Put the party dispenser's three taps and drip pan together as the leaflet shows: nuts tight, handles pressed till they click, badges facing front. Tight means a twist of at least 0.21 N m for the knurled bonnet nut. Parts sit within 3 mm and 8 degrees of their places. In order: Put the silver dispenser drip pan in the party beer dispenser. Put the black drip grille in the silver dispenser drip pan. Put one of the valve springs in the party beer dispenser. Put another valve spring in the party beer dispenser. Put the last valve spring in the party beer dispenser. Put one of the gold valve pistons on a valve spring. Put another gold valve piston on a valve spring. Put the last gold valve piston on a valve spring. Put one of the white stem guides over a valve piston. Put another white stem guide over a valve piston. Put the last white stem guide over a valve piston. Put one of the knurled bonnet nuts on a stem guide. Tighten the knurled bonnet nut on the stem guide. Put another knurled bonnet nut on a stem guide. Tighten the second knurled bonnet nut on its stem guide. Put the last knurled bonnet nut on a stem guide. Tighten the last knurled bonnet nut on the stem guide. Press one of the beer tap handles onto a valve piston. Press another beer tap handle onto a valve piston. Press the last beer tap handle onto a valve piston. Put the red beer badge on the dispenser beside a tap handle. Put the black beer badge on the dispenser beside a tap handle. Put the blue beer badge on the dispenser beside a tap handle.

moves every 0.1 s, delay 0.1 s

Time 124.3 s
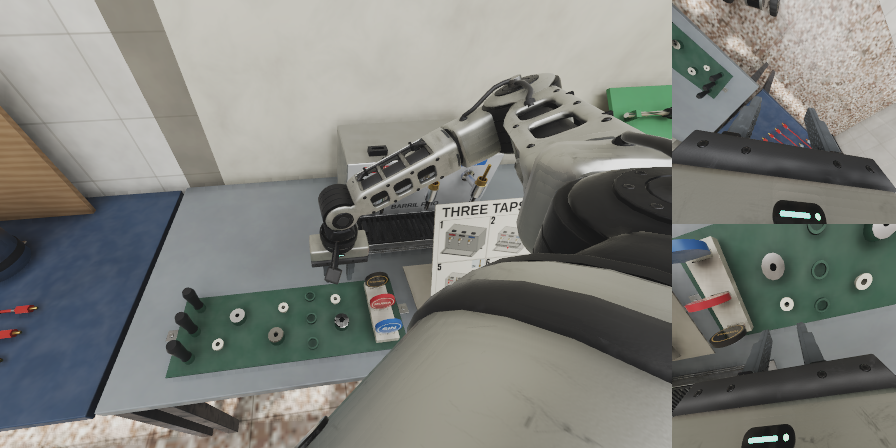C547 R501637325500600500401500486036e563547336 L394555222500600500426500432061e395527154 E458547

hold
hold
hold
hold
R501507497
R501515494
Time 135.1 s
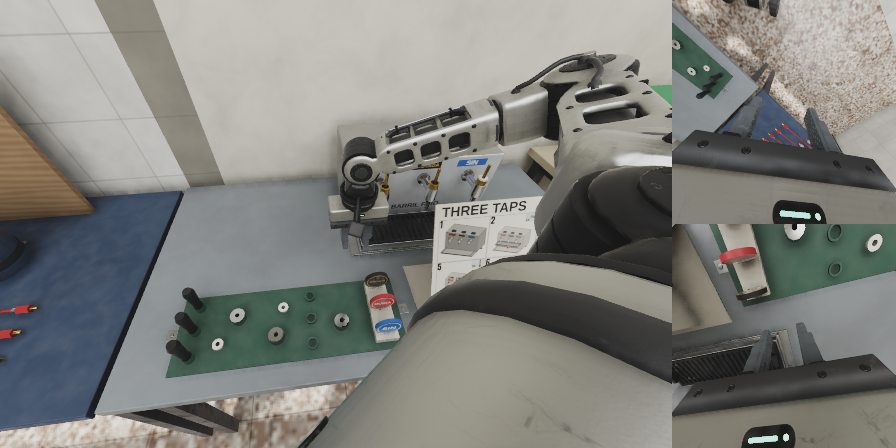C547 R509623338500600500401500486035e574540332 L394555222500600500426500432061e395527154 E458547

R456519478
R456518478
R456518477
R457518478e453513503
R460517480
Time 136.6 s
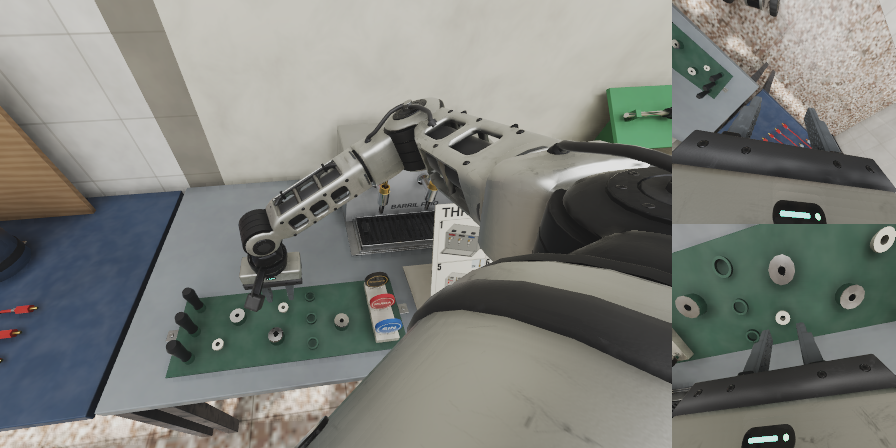C547 R470643316500600500401500486035e531555337 L394555222500600500426500432061e395527154 E458547

R500519497
R500516499
R500510500
R500503500
hold
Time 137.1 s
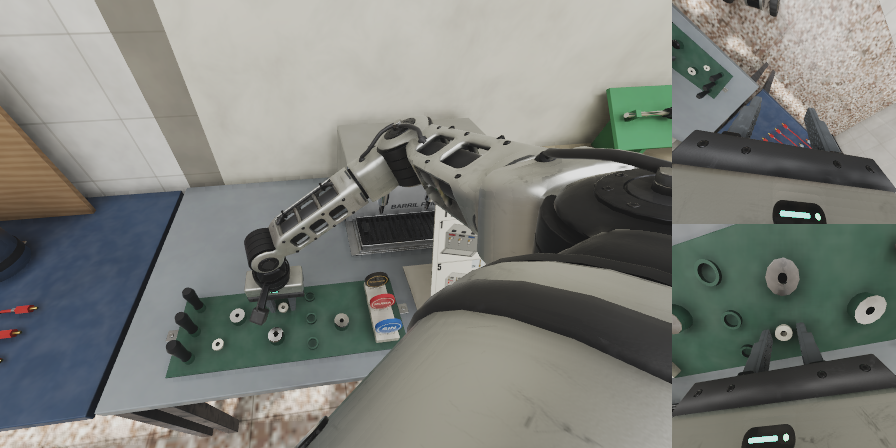C547 R470652315500600500401500486035e529560335 L394555222500600500426500432061e395527154 E458547

R500499500500500500465
R500500500e498497501
R500500500
hold
hold
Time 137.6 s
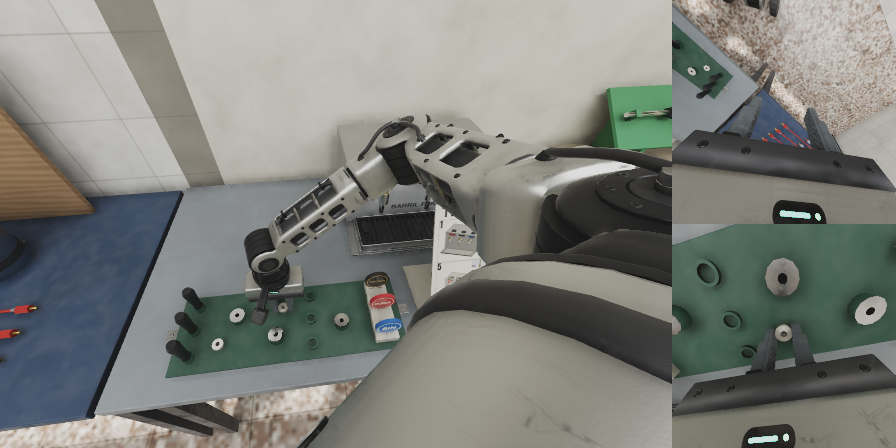C547 R470652315500600500401500486022e529560335 L394555222500600500426500432061e395527154 E458547

hold
R501488501
R504476503
R516471511
R530472519
R538474524e544476506
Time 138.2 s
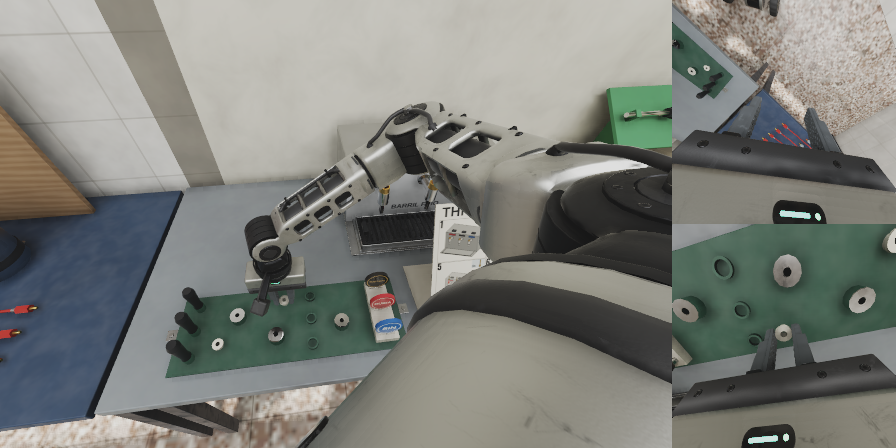C547 R473643317500600500401500486022e534555337 L394555222500600500426500432061e395527154 E458547

R540475526
R540476527
R540476527
R541476527
R541476527
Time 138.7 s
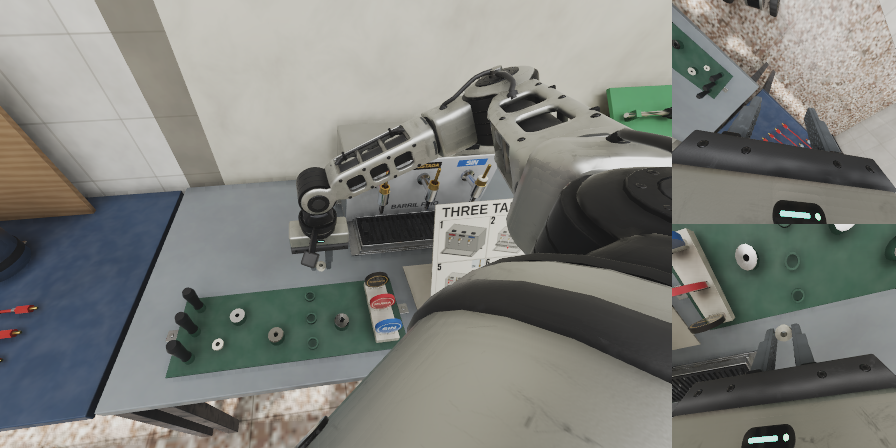C547 R494630331500600500401500486022e559544337 L394555222500600500426500432061e395527154 E458547

R541477527
R540476527
R540476527
R540476527
R540477527
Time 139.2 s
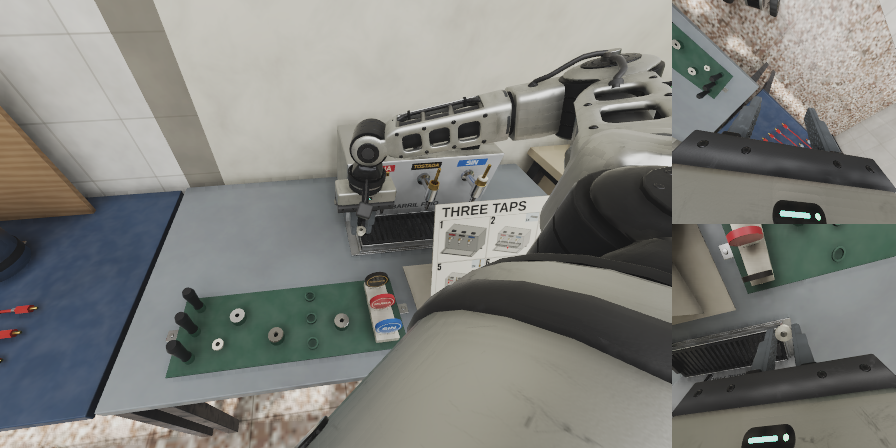C547 R516616347500600500401500486022e582538328 L394555222500600500426500432061e395527154 E458547

R541477527
R541476527
R540476527
R540476527
R540476527
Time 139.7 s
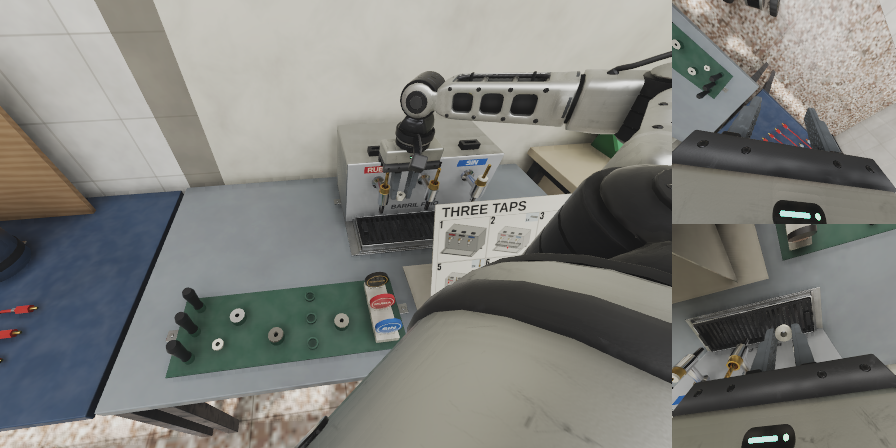C547 R538603362500600500401500486022e594536318 L394555222500600500426500432061e395527154 E458547

R540477526
R537478525
R530482520
R521488514
R511494507
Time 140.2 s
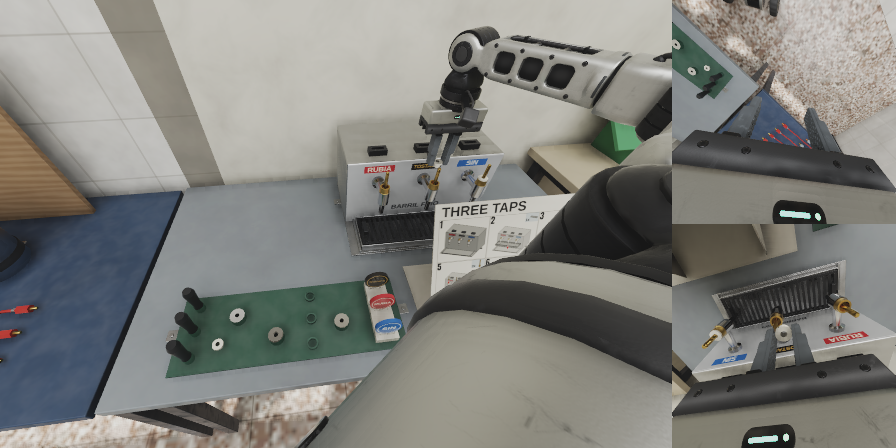C547 R558591375499600500401499486022e597536315 L394555222500600500426500432061e395527154 E458547

hold
hold
hold
R499508501
R499516501
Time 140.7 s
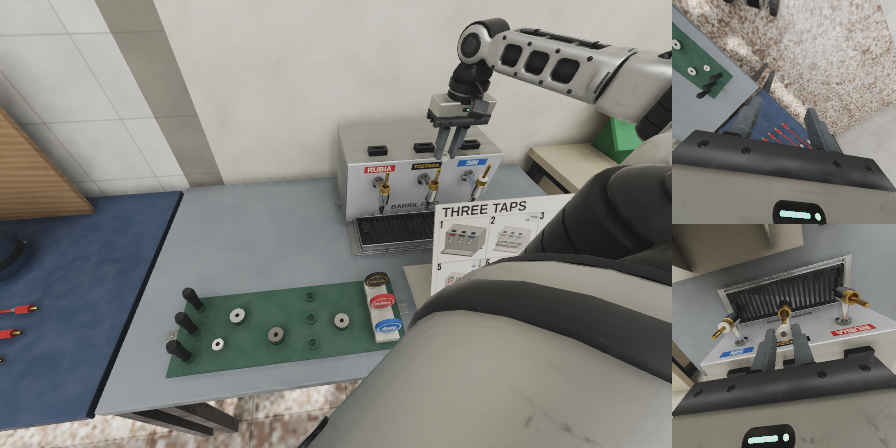C547 R561590377500600500401500486022e597535315 L394555222500600500426500432061e395527154 E458547

R500517501
R501514500
R500508499
hold
R500500500
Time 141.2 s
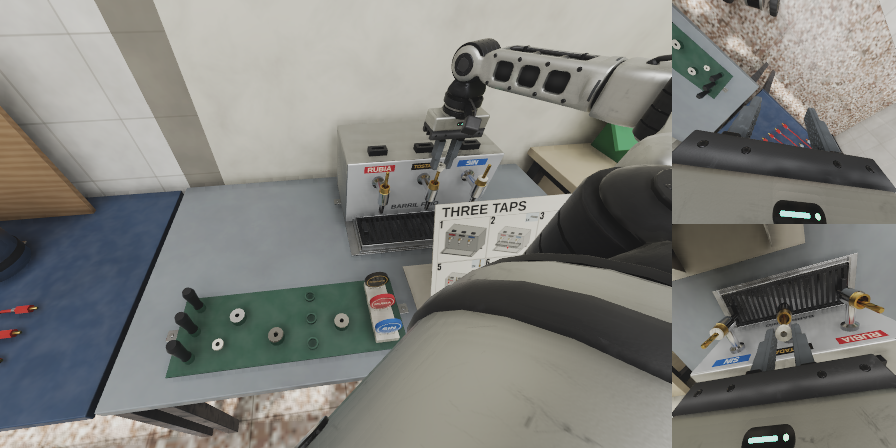C547 R561597377500600500401500486022e597536315 L394555222500600500426500432061e395527154 E458547

hold
R500501500
R500509500
R500518500
R500521500
R500519500
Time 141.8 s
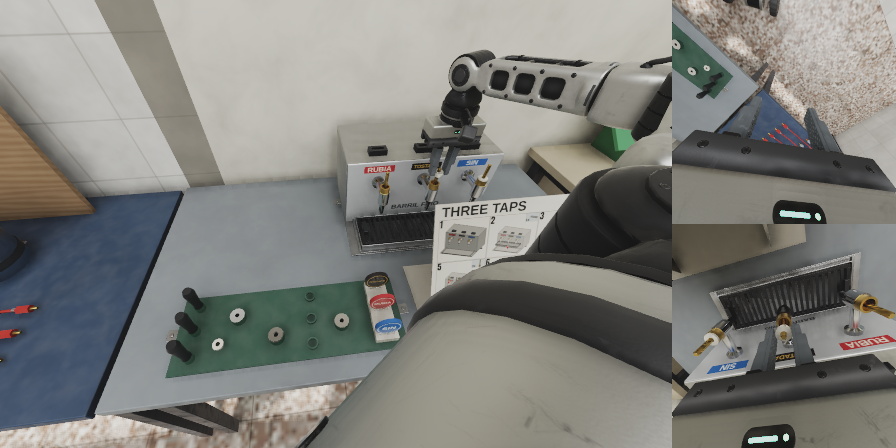C547 R561602377500600500401500486022e597536316 L394555222500600500426500432061e395527154 E458547

R500513500
R500506500500497500500
R500502500500480500500
R500500501500468500500
R499499501500494500500
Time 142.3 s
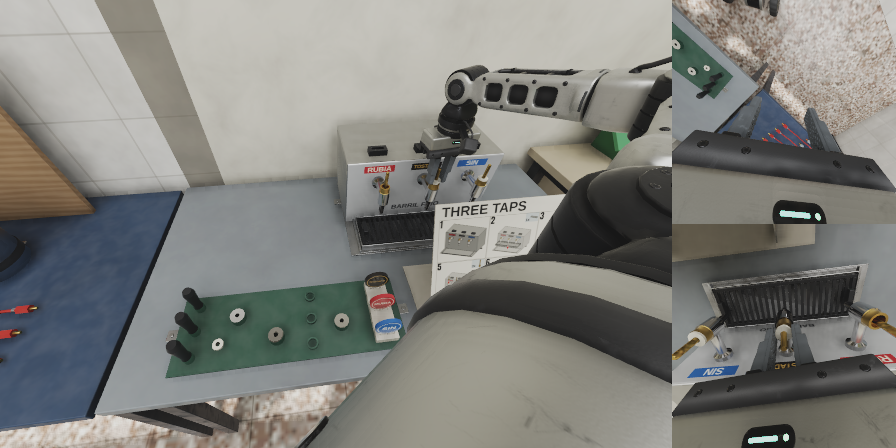C547 R561607377500600500406500467022e596536317 L394555222500600500426500432061e395527154 E458547

R499500501500529500500
R500500500501545500500
R500500499501541500500
R500500499500508500500
R501500499500472500500
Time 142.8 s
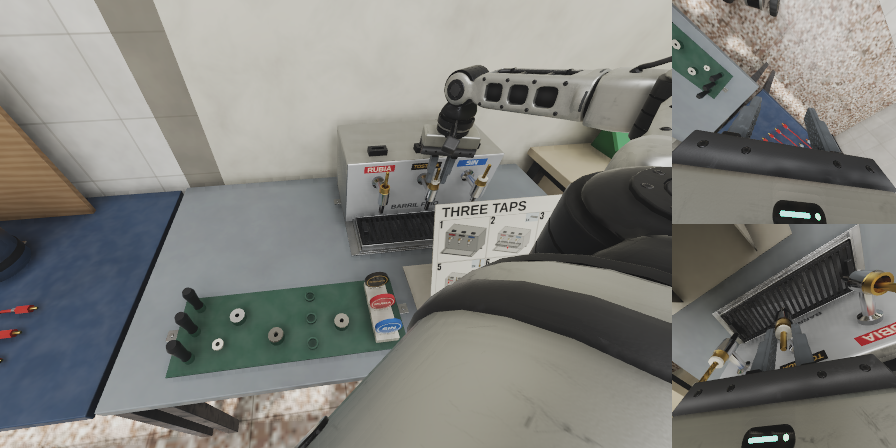C547 R560607377500600500401500513022e596536316 L394555222500600500426500432061e395527154 E458547

R501500500500455500500
R501500500499459500500
R501500501499492500500
R501500502500528500500
R500500501501545499500
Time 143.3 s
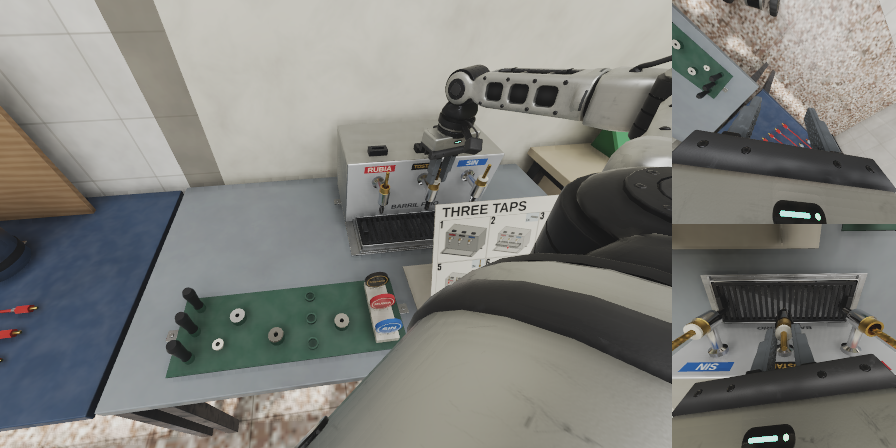C547 R561607377500600499404500471022e596536317 L394555222500600500426500432061e395527154 E458547

R500500501500541499500
R500500501500508500500
R500501500500476500500
R500501500501476500500
R500501500500490500500
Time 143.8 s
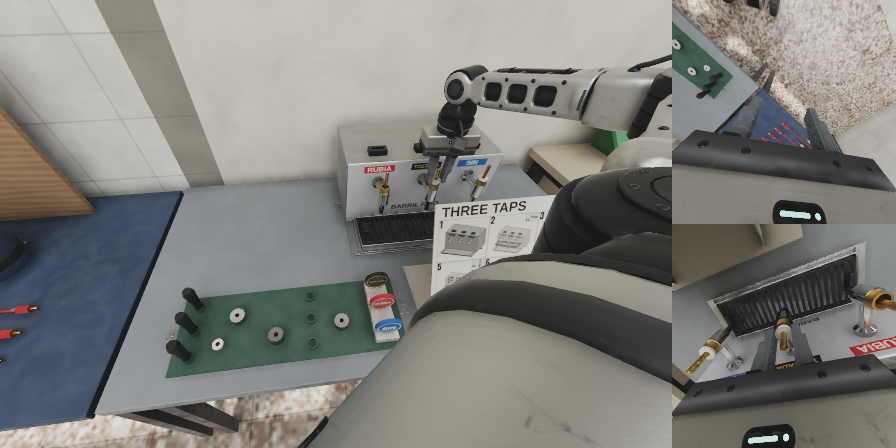C547 R561607377500600500400500490022e596536317 L394555222500600500426500432061e395527154 E458547

hold
R500501500500500500500
hold
hold
R500500500500500500510
R500499500
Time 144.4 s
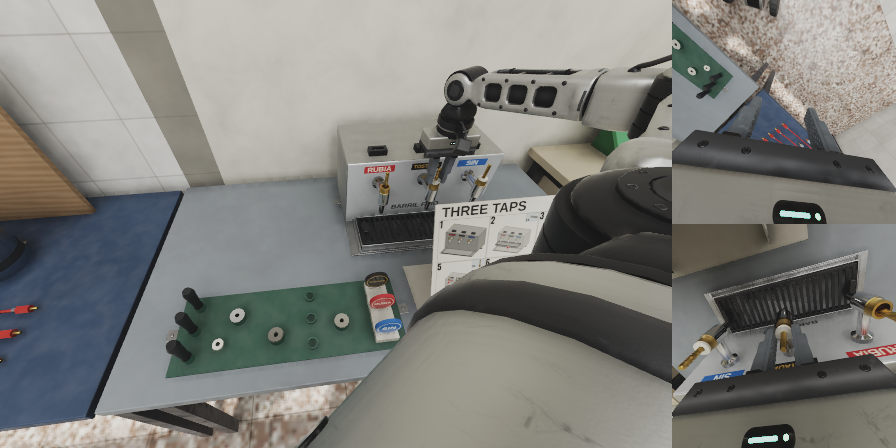C547 R561607377500600500401500486022e596536317 L394555222500600500426500432061e395527154 E458547

R500489500
R499476499
R493465495
R484462490
R471478482
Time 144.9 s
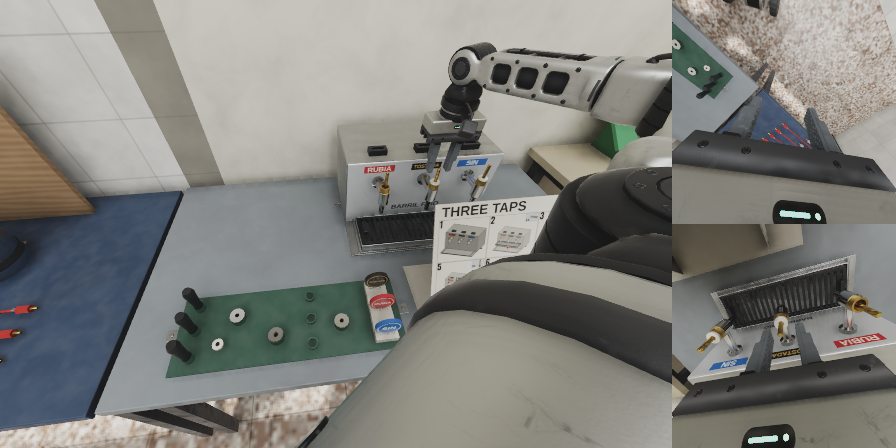C547 R558596376500600500401500486032e597535315 L394555222500600500426500432061e395527154 E458547

R460499475
R455513471
R455518471
R456519472
R456519472
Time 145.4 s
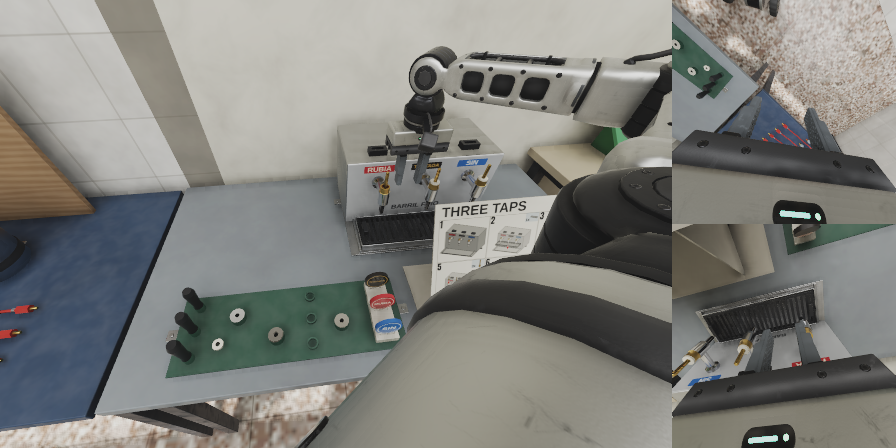C547 R537597362501600500401501486032e595535318 L394555222500600500426500432061e395527154 E458547

R456519472
R456519472
R456519472e474508520
R456518472500500501503e470508520
R456518472
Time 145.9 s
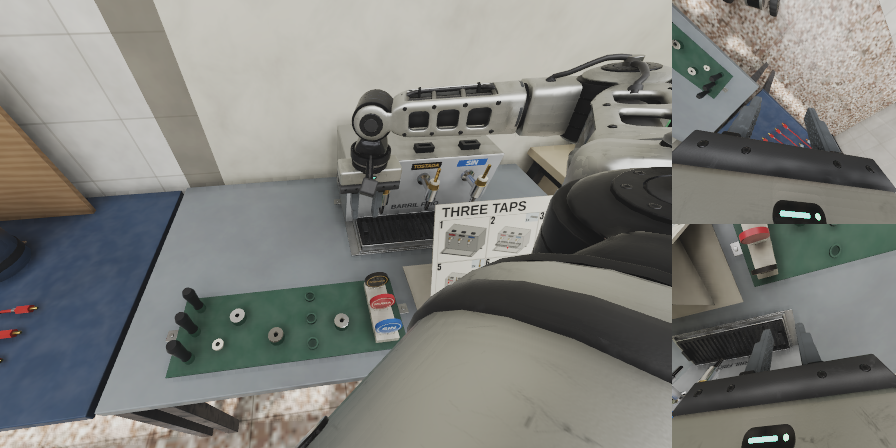C547 R513608346501600500401501486032e583540327 L394555222500600500426500432061e395527154 E458547

R456519472
R456519472
R456518472
R456518472
R456518472e451516507
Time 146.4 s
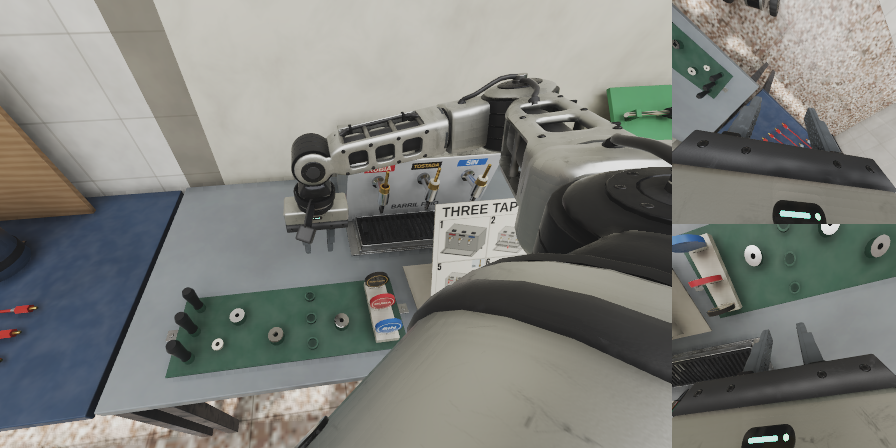C547 R489618330500600500401500486035e562547336 L394555222500600500426500432061e395527154 E458547

R456519472e451514504
R456519472
R456518472
R456518472
R457518472
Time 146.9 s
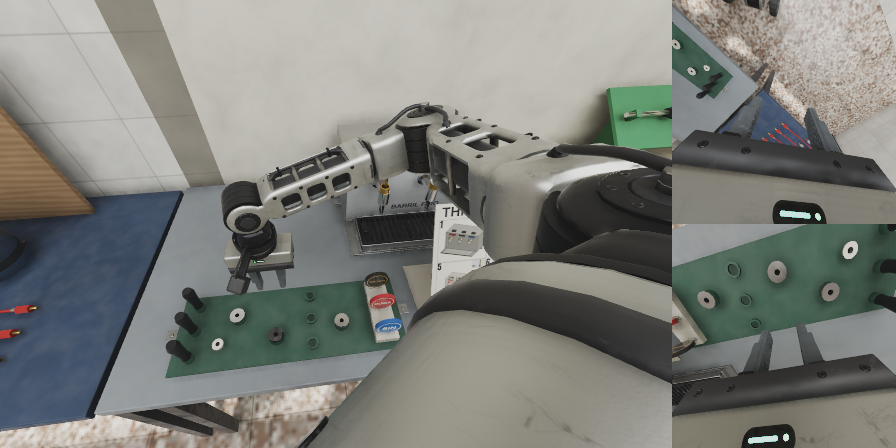C547 R465628314500600500401500486035e535556337 L394555222500600500426500432061e395527154 E458547

R457518472
R457518472e454511480
R459517474
R467513480
R477510485
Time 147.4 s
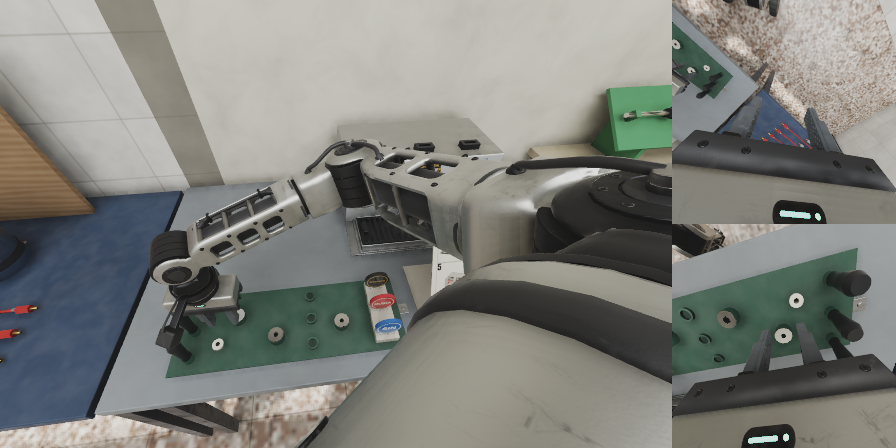C547 R443638299501600500401501486035e509564326 L394555222500600500426500432061e395527154 E458547

R488505493
hold
hold
hold
hold
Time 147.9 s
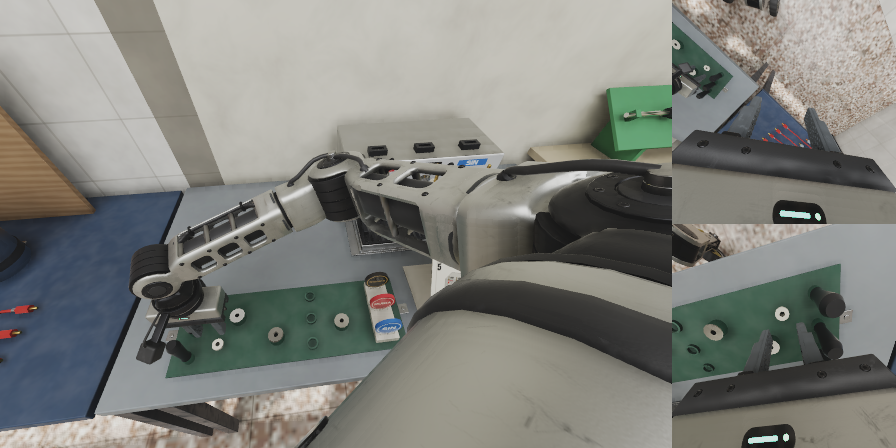C547 R438640296500600500401500486035e503566321 L394555222500600500426500432061e395527154 E458547

R501507496
R501514493
R501519493
R500520495
R501520498
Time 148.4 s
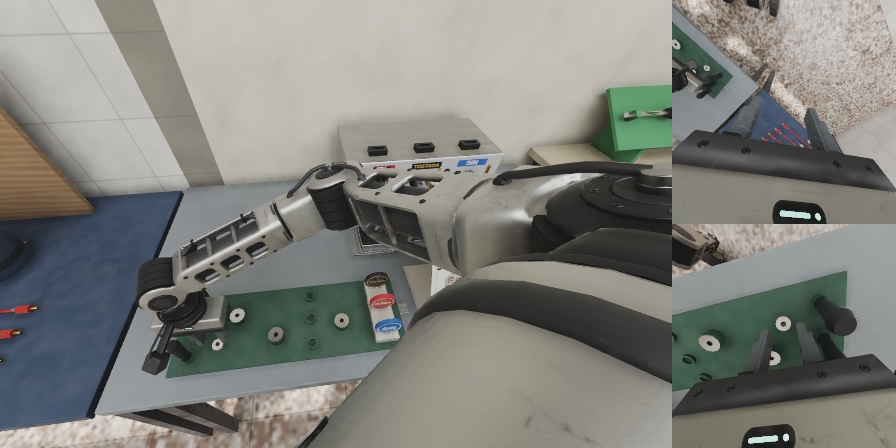C547 R439646294500600500401500486035e503569319 L394555222500600500426500432061e395527154 E458547

R500516500
R500509500
hold
hold
R500500500500500500465
hold
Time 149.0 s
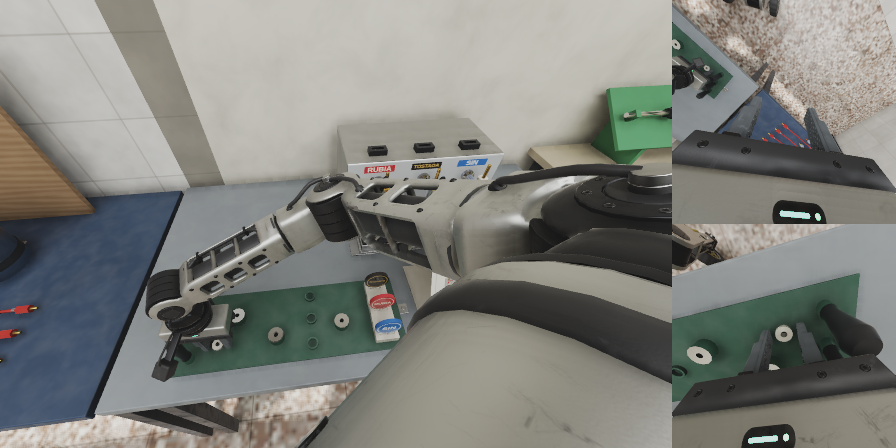C547 R439652293500600500401500486035e503573317 L394555222500600500426500432061e395527154 E458547

hold
hold
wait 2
R501488501
R504477503e504487512
R514472513
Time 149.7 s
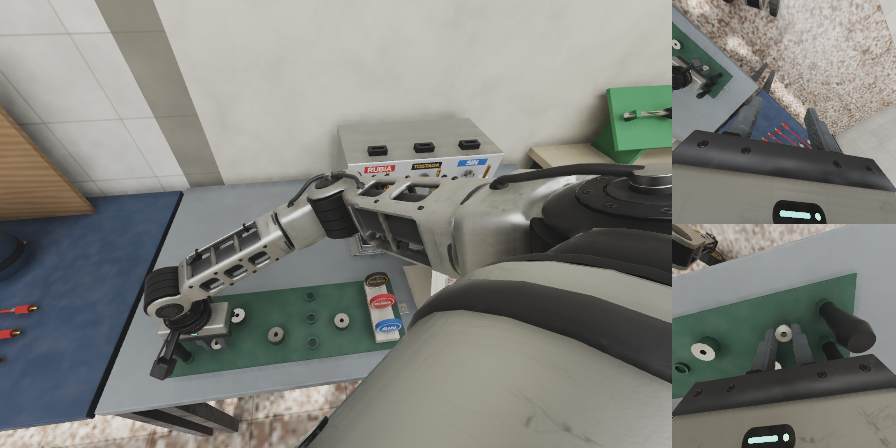C547 R439648294500600500401500486021e503572318 L394555222500600500426500432061e395527154 E458547

R527473523
R534475529
R537477531
R538478531e541481521
R537478531e541481517
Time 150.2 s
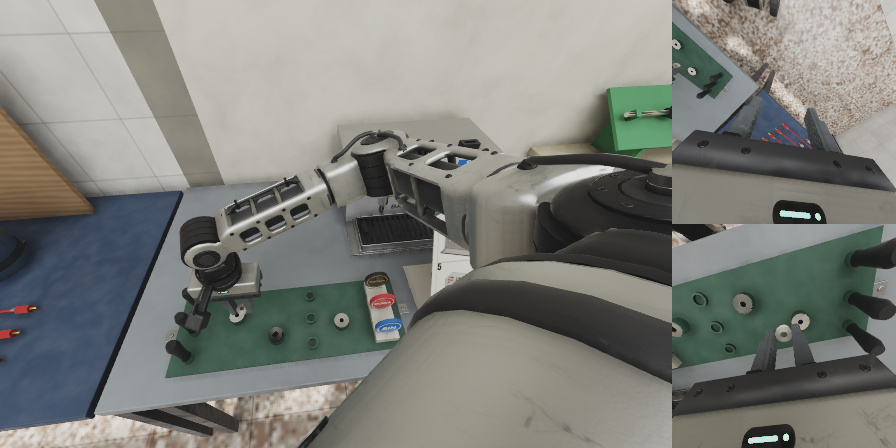C547 R455634308499600500401499486021e519563331 L394555222500600500426500432061e395527154 E458547

R537479531e541482513
R537479531e542481510
R537478532
R537478532
R537478531
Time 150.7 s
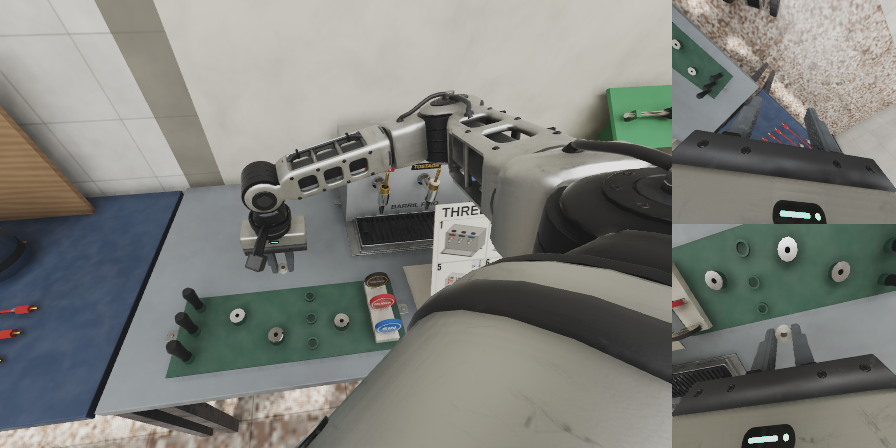C547 R475622325499600500401500486021e542553338 L394555222500600500426500432061e395527154 E458547

R538479531
R537479532
R537478532
R537478531
R537478531
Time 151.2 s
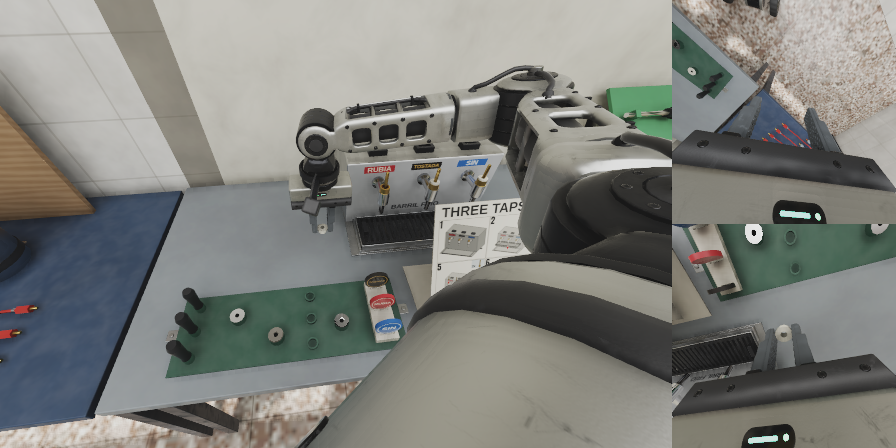C547 R495610343500600500401500486021e564545336 L394555222500600500426500432061e395527154 E458547

R537478531
R537478532
R537478532
R537479531
R536479530
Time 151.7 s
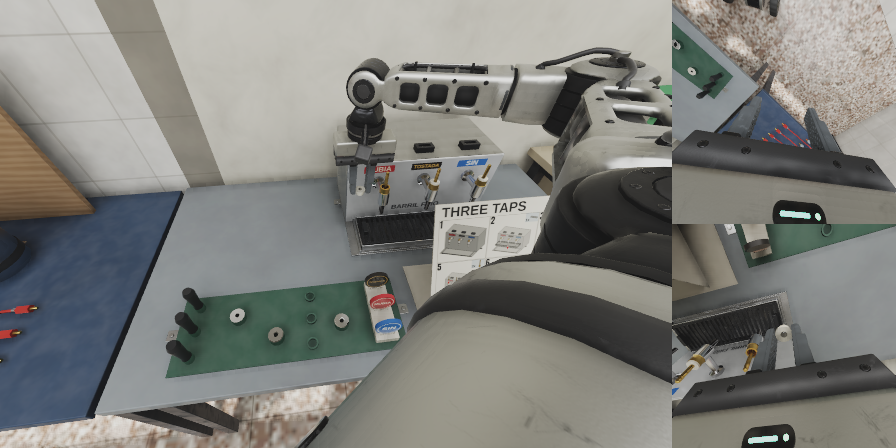C547 R515598360500600500401500486021e579539330 L394555222500600500426500432061e395527154 E458547

R534480529
R527484523
R519489516
R510494508
hold
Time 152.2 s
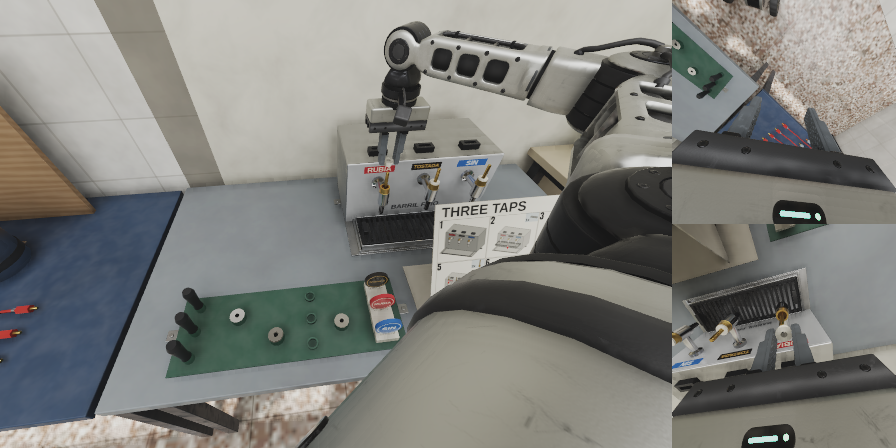C547 R529590373500600500401500486021e585537326 L394555222500600500426500432061e395527154 E458547

R500500501
hold
R500502500
R500509500
R500515501
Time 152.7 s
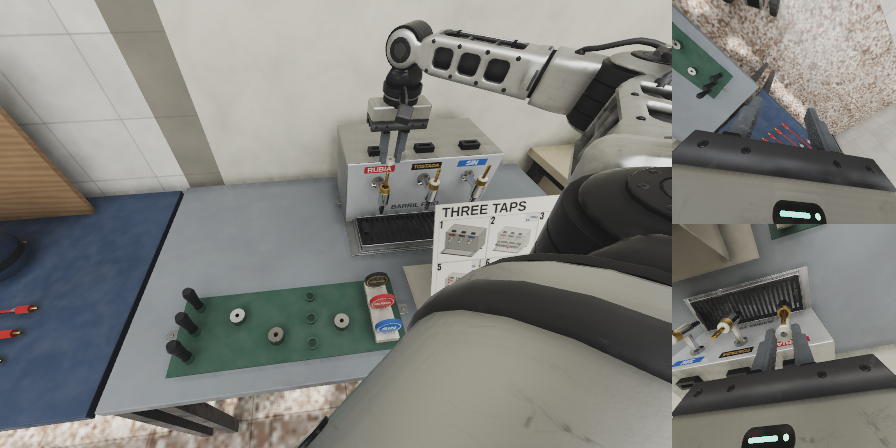C547 R530590373500600500401500486021e585537326 L394555222500600500426500432061e395527154 E458547

R500516501
R500514500
R500508500
hold
hold
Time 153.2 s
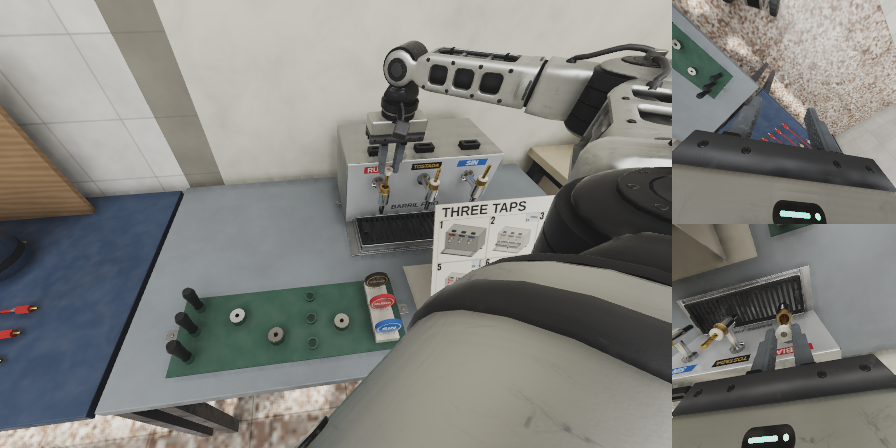C547 R530597373500600500401500486021e585538326 L394555222500600500426500432061e395527154 E458547

hold
R500509500
R500518499
R500522499
R500520500e499500502
R499513500
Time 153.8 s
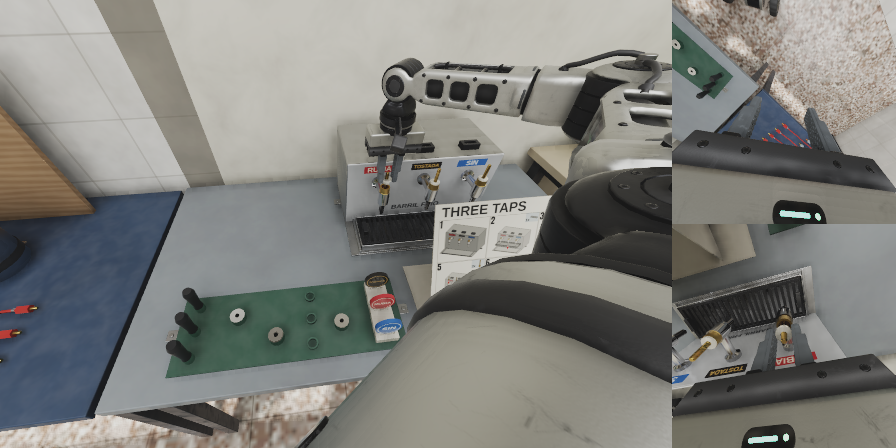C547 R530604373500600500401500486021e584539327 L394555222500600500426500432061e395527154 E458547

R499505500500497500500
R500502500500480500500
R500502501500468500500
R500502500500493500500
R499502500500528500500
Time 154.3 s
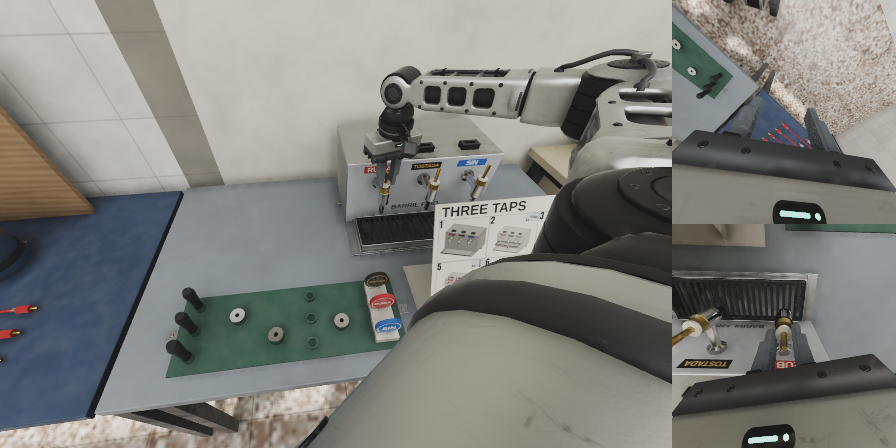C547 R529606373500600500408500461021e584539327 L394555222500600500426500432061e395527154 E458547

R500502499500545500500
R500502499500541500500
R500501500499508500500
R501500500499473500500
R501500500500456500500
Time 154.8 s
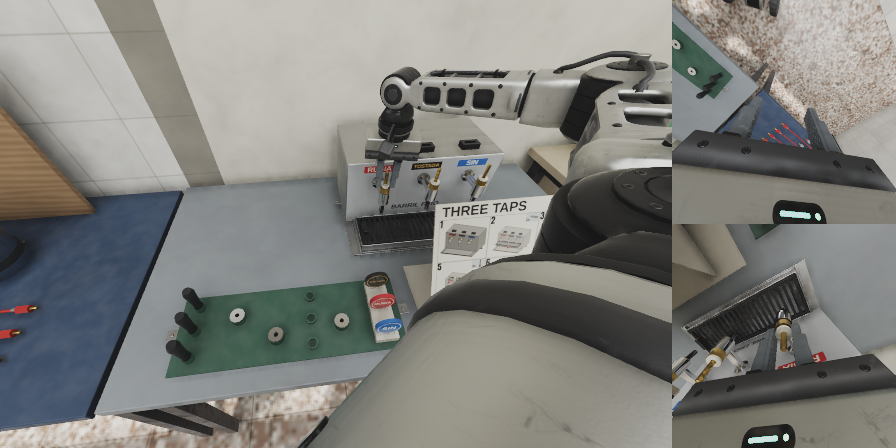C547 R529606373500600500400500501021e584539327 L394555222500600500426500432061e395527154 E458547

R501500500500459500500
R501499501500492500500
R500500501500528500500
R500500501500545500500e499497502
R500500501501541500500
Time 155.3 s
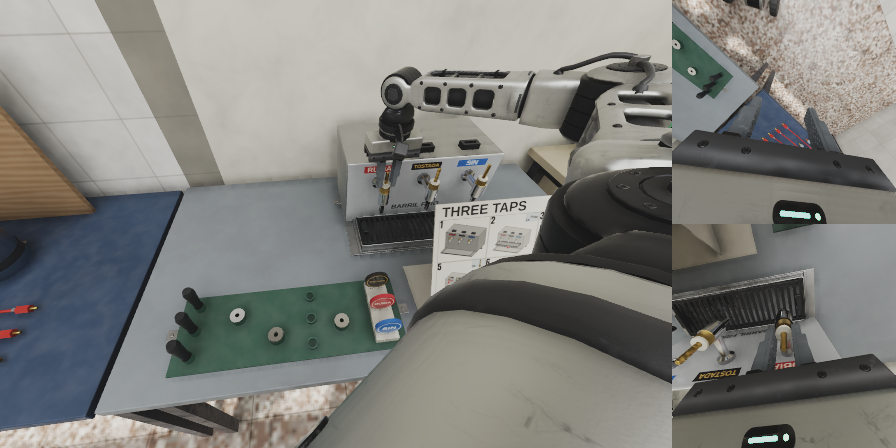C547 R530607373500600499401500488021e584539327 L394555222500600500426500432061e395527154 E458547

R500500501501508500500
R500501500500476500500
R500501500500475500500
R500501500
hold
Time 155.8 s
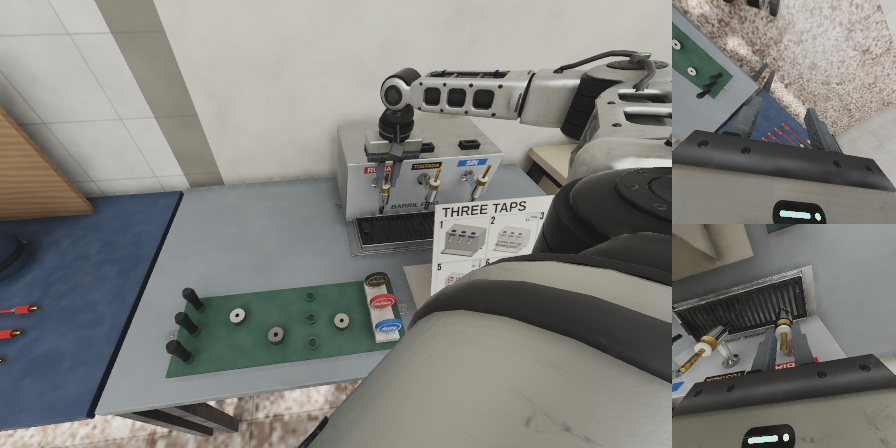C547 R530607373500600500401500487021e584539327 L394555222500600500426500432061e395527154 E458547

R500500500500500500500
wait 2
R500501500500500500510
R500500500
R500490499
R498482495
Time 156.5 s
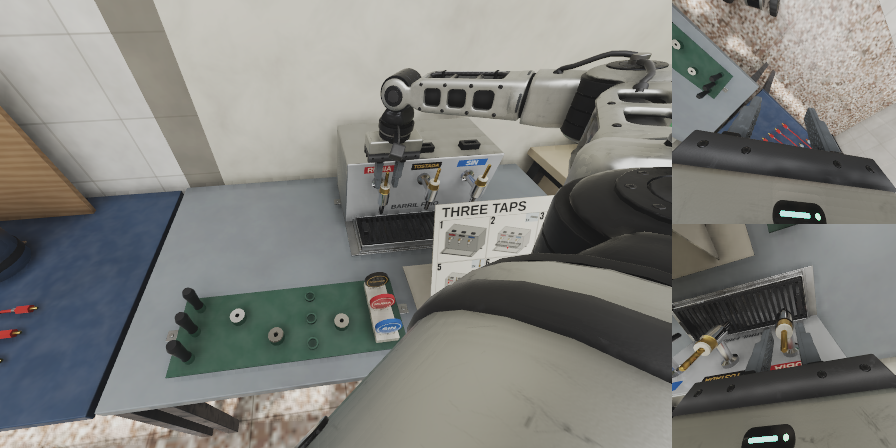C547 R530607373500600500401500486031e584539327 L394555222500600500426500432061e395527154 E458547

R495488479
R491501463500500500504
R489510455
R488514453
R487516454
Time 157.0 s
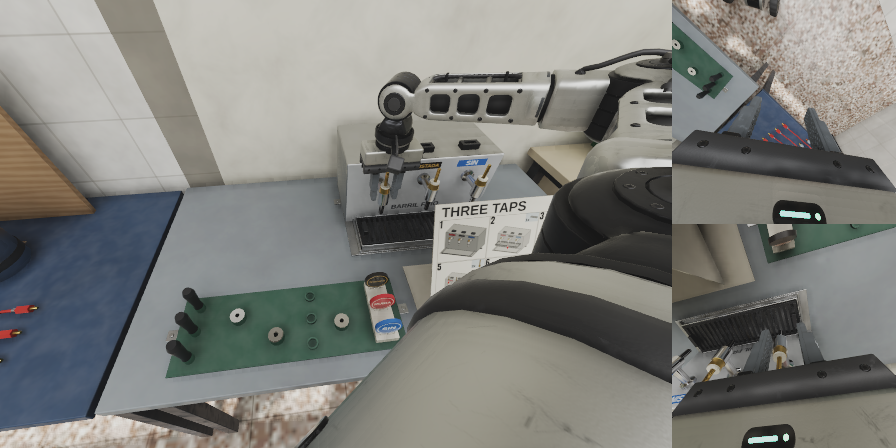C547 R526605357500600501401500486035e588538324 L394555222500600500426500432061e395527154 E458547

R487518454499500500504
R486521456
R483523458
R482526460
R481529463500500500504e480512514
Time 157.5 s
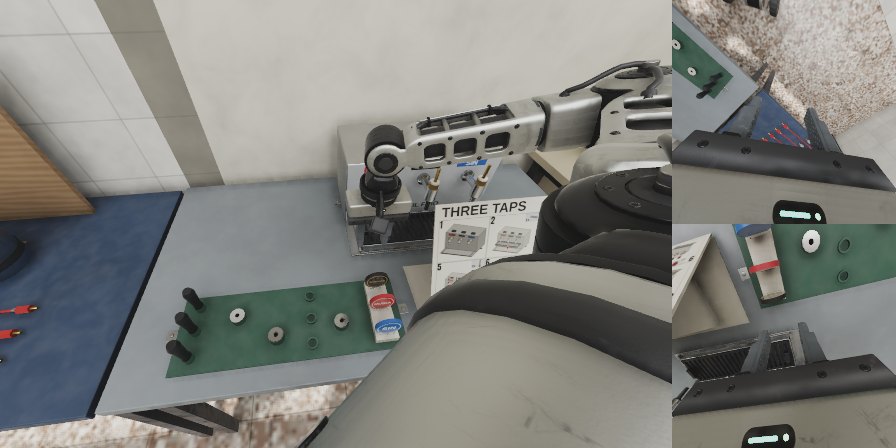C547 R518616332500600500401500486039e588540324 L394555222500600500426500432061e395527154 E458547

R480532466e474515516
R479533469
R479533470
R480531473
R484525479
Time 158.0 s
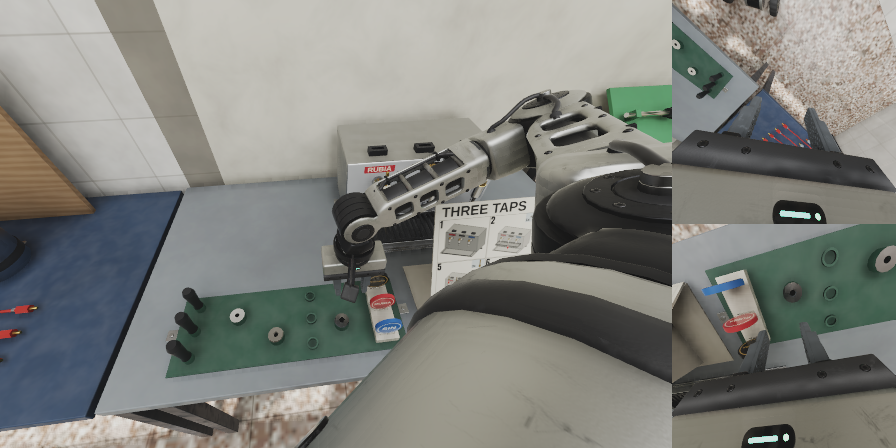C547 R507634314500600500401500486043e573550332 L394555222500600500426500432061e395527154 E458547

R489517485500500501503
R495509492
hold
hold
hold
hold
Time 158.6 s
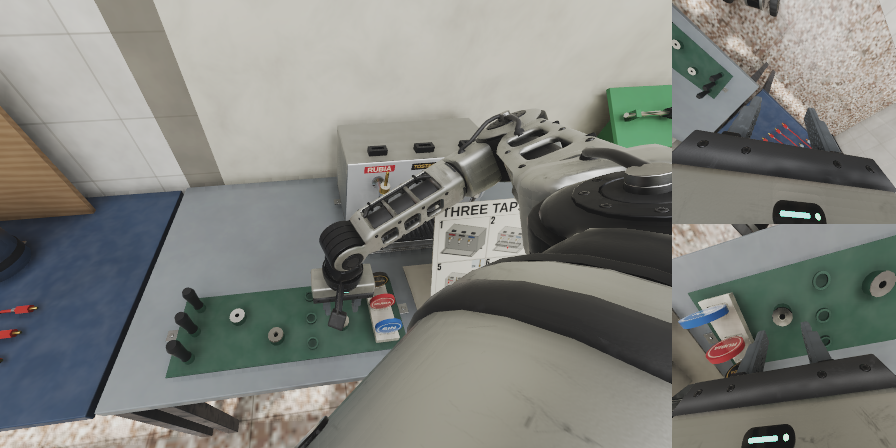C547 R504640309500600500401500486046e565556333 L394555222500600500426500432061e395527154 E458547

hold
R500507497
R501514494
R501519494
R500521496
R500519498
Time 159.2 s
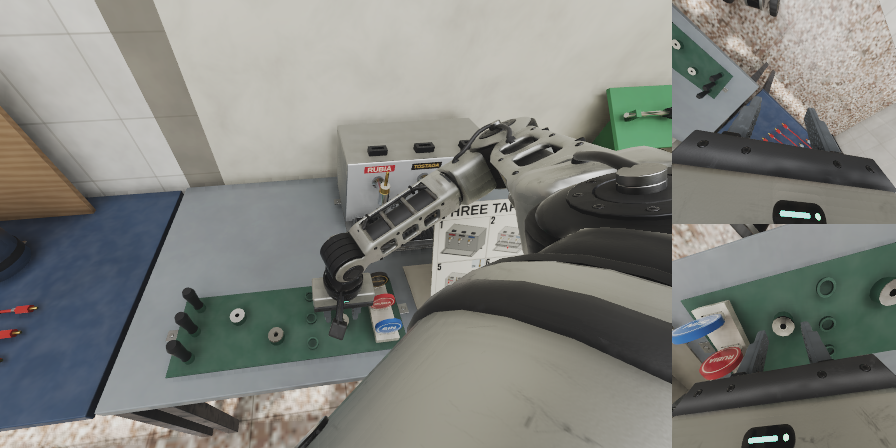C547 R504647307500600500401500486046e564559332 L394555222500600500426500432061e395527154 E458547

R500515499e493505500
R500509500
R500503501500500500500
hold
hold
R500500500500500500460
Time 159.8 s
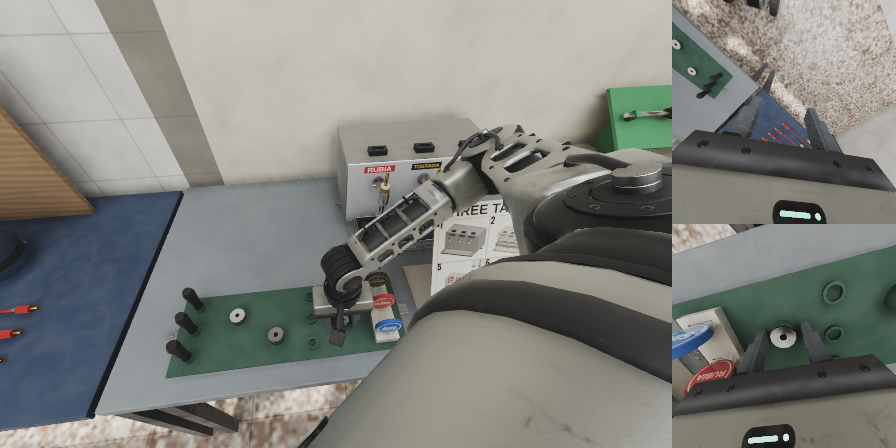C547 R504652307500600500401500486046e562562332 L394555222500600500426500432061e395527154 E458547

R500500500500500500460
R500500500500500500464
hold
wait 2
R500488499
R500475500
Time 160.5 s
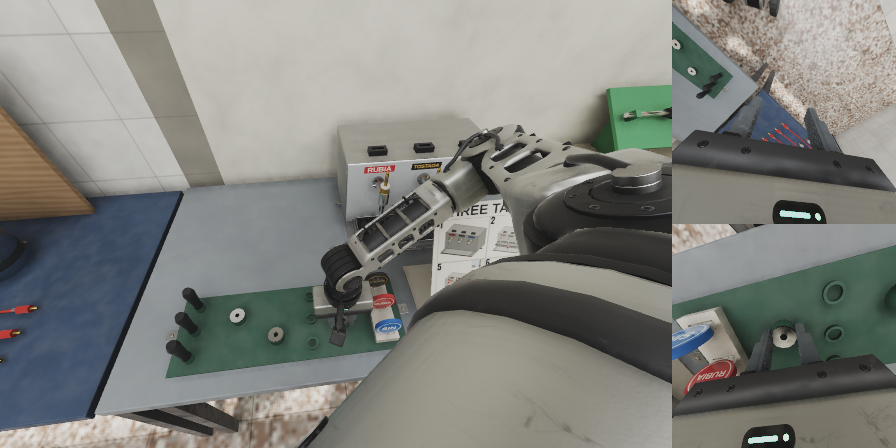C547 R504652307500600500401500486031e562562332 L394555222500600500426500432061e395527154 E458547

R500463501
R501455502
R505452507
R511454514
R517459523
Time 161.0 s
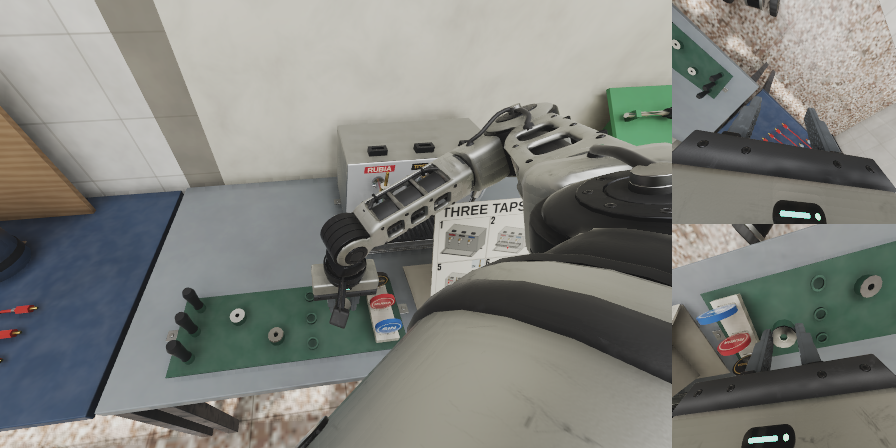C547 R505632308500600500401500486031e569553333 L394555222500600500426500432061e395527154 E458547

R522464530
R525470535
R527475537
R530479537
R532481537
